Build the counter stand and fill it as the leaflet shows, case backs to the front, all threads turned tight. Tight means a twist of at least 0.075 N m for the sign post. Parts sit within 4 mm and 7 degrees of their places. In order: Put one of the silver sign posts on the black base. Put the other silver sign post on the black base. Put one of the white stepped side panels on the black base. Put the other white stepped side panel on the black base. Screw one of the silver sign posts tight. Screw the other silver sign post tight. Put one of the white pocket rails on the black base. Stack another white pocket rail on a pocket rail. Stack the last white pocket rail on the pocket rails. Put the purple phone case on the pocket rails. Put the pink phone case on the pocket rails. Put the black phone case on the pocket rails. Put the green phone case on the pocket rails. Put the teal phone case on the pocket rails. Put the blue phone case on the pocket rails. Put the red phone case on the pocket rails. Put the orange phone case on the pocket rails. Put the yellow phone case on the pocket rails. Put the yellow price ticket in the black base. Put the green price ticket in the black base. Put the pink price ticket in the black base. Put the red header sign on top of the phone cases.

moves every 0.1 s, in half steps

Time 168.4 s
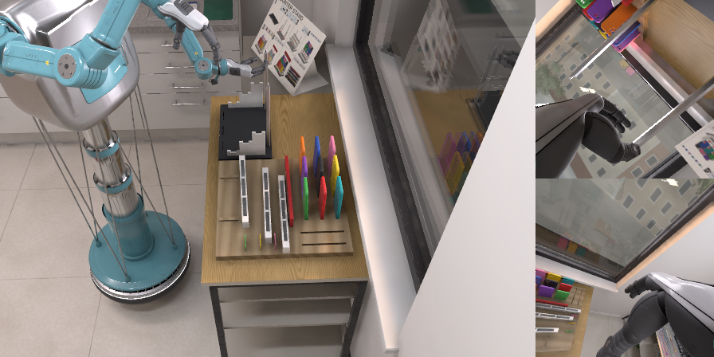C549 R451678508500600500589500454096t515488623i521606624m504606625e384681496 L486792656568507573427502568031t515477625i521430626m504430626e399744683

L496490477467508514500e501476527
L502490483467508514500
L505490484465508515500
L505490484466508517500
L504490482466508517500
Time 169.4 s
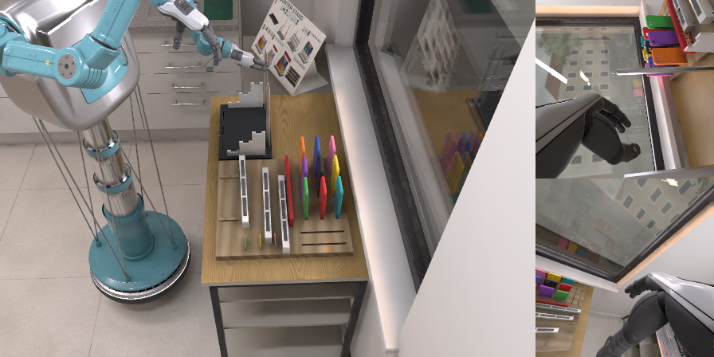C549 R451678508500600500589500454096t515488623i521606624m504606625e384681496 L487789645564564543430526566032t515477624i521430626m504430626e402731694

L507490480467498518500
L509488479467498518500e517476506
L508488477468496520500
L507488476470492521500
L509490475470490521500
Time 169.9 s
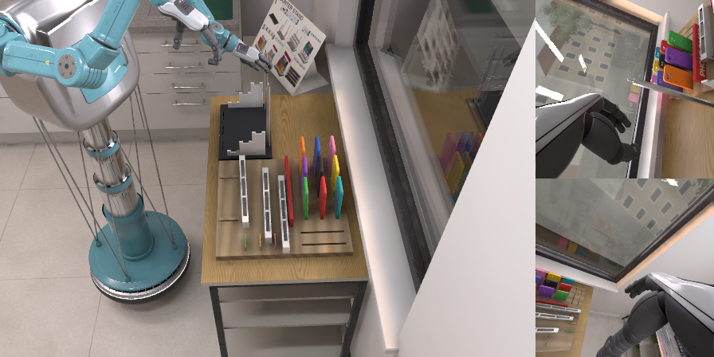C549 R451678508500600500589500454096t515488623i521606624m504606625e384681496 L489786638549584524422530555032t515477624i521430626m504430626e406725695

L509490475471488523500
L509490475474486524500
L510490472475484525500
L510490472477482524500
L510490472480480525500
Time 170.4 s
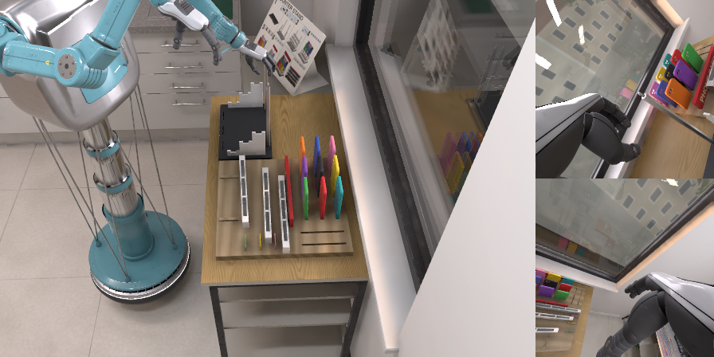C549 R451678508500600500589500454096t515488623i521606624m504606625e384681496 L491784631528596508410523536032t515477624i521430626m504430626e411725692

L510492472484478525500
L510492472485476527500
L510490472488476527500
L510490472490476528500
L509492475492476527500
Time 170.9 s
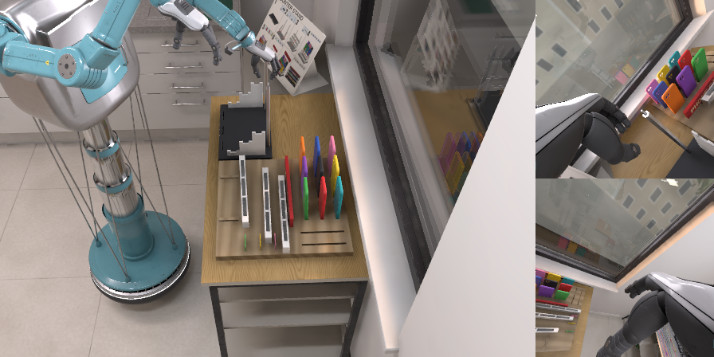C549 R451678508500600500589500454096t515488623i521606624m504606625e384681496 L492782623503600500401503514032t515477624i521430626m504430626e418730683

L509494475494474526500
L509494475497474527500
L509494475498474529500
L508494477498474529500
L509494479499474528500
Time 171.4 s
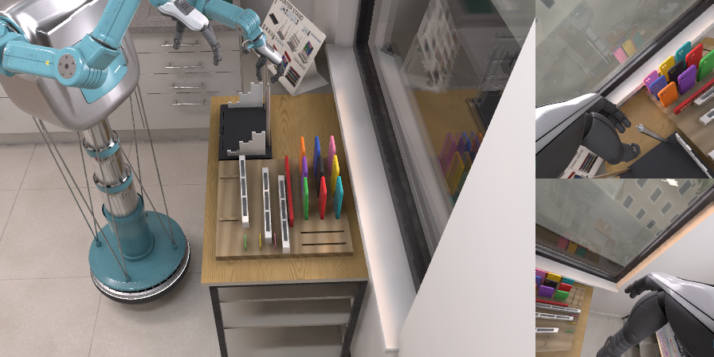C549 R451678508500600500589500454096t515488623i521606624m504606625e384681496 L493781617478597494403477491032t515477624i521430626m504430626e426733669

L509494479501474527500
L507494480500476525500
L506496483500480521500
L505498488501486513500
L502498495499492507500
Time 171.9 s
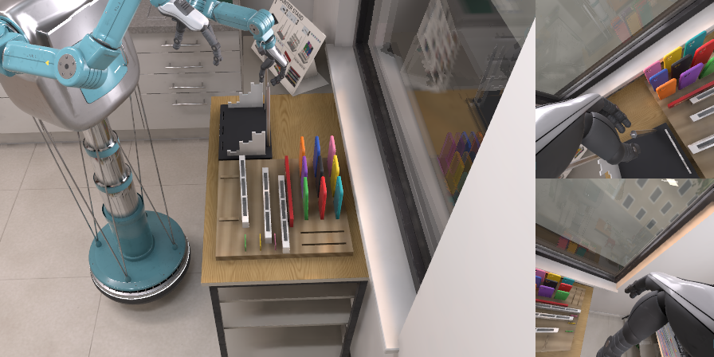C549 R451678508500600500589500454096t515488623i521606624m504606625e384681496 L494779612462592489412460474032t515477624i521430626m504430626e433732657

hold
hold
hold
hold
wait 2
L501522502t500495500i500505500m500505500
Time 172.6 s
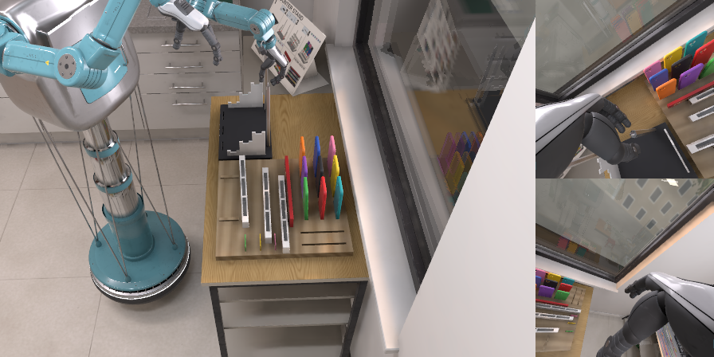C549 R451678508500600500589500454096t515488623i521606624m504606625e384681496 L494779612462592488412460474031t515477624i521430626m504430626e433732656

L503542501t500494499i500504499m500503499
L502550499502500499500t500498500i500502500
L502544499t500498500i500502500m500502500
L500528500t501491498i500507499m500504499
Lt500499500i500501500m500500501
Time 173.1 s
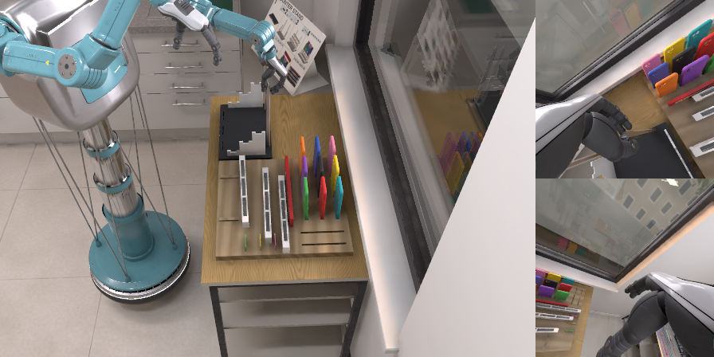C549 R451678508500600500589500454096t515488623i521606624m504606625e384681496 L495789612462592489412460474017t516469623i521438625m504436625e432734654

Lt500493498i500505498m500502499
Lt499503501i500497500m500499500
Li500498501
Lt500504501
Lt500499501i500500501m500502501
Lt500495500i500505500m500504500
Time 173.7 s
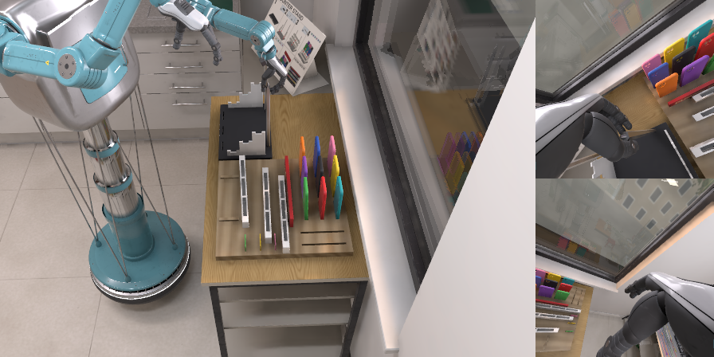C549 R451678508500600500589500454096t515488623i521606624m504606625e384681496 L495789612462592489412460474021t515471624i521435626m504435625e431734654

Li500506500m500505500
Lt500494500i500506500m500505500
Lt500500499i500501500m500505500
Lt500500499m500505500
Lm500505500
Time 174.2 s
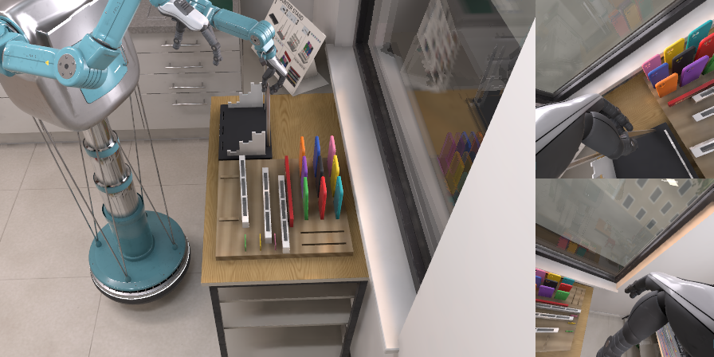C549 R451678508500600500589500454096t515488623i521606624m504606625e384681496 L495789612462592489412460474013t515469624i521439626m504443625e431734654

Li500501499m500505500
Lt501500500m500505500
Lt501496499i500505499m500500499
Lt501490498i499508498m500500499
L500500500t501486496i499510497m500501498
hold
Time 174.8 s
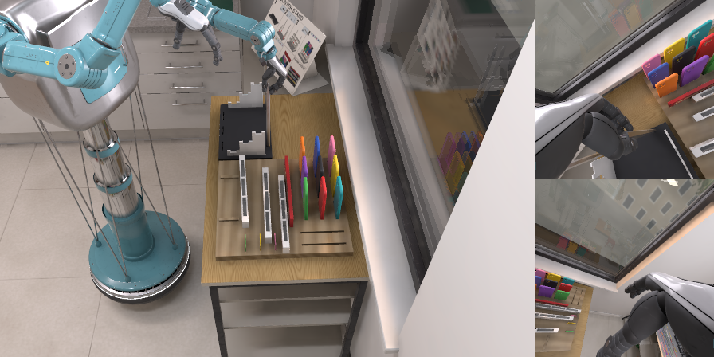C549 R451678508500600500589500454096t515488623i521606624m504606625e384681496 L495789612462592489412460474008t515467624i521441626m504447624e431734654

L501500502500502500500i500510497m500503499
L501500502500504500500
L502500499501508502500
L502500499501514502500
L502500499498524501500t500492498i499507498m500499501
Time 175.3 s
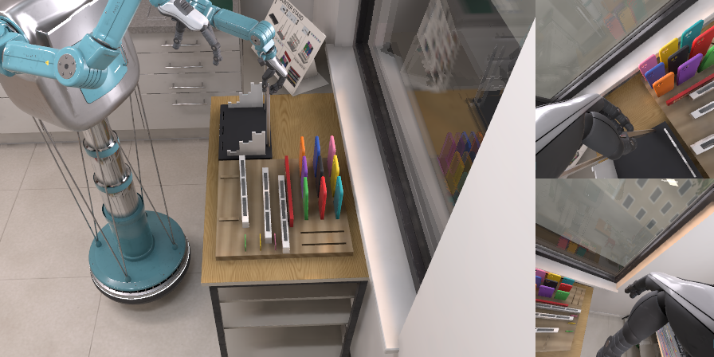C549 R451678508500600500589500454096t515488623i521606624m504606625e384681496 L495789612461592492410460481007t515467624i522442626m504449624e432734654

L501500497498538501500t501491498
L500500496501566502500t501490497i499508497
L500500491501594502500m500500499
L497500490500608500500
L495500491500612500500t501489497
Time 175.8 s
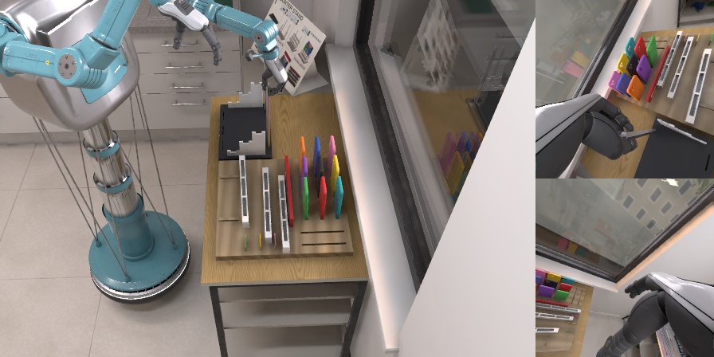C549 R451678508500600500589500454096t515488623i521606624m504606625e384681496 L495789612466592520420460545007t515467624i522442625m504448624e433732655

L493500492501612502500i499509497m500501500
L492500493501612502500t501488497
L490500494500614500500
L488500495500614500500
L489500497501612502500
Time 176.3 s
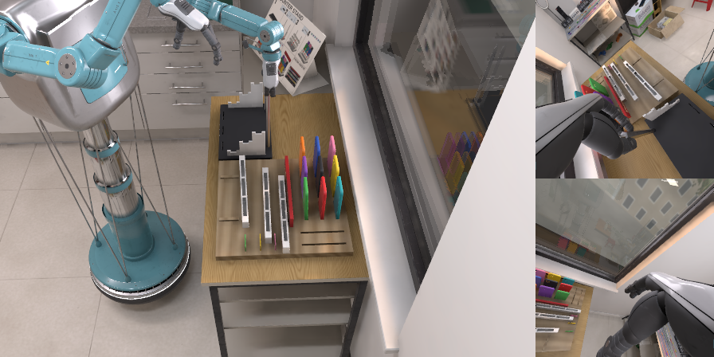C549 R452678508500600500589500454096t515488623i521606624m504606625e384681496 L494789611495592540487460591006t514466624i522442625m504448624e436728651

L488500500501612502500
L488500502503612501500
L488500502503612501500t503488496i499509497
L489500504503612501500e510484490
L489500509503612501500
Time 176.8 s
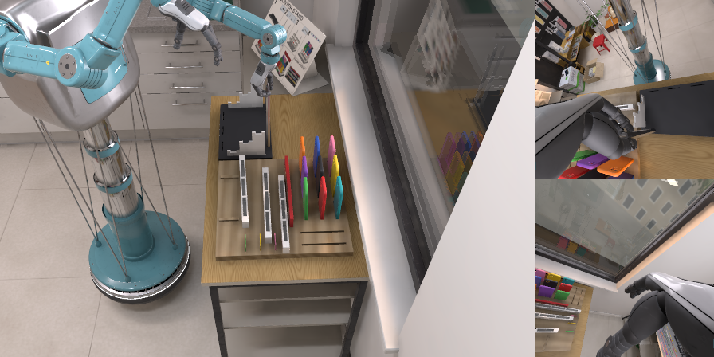C549 R452678508500600500589500454096t515488623i521606624m504606625e384681496 L494790611531591526569459560007t515467624i522443625m504449624e439725647

L491500509503612501500
L492500511503612501500
L495498512502614499500
L497498511500606500500
L496500509503568501500
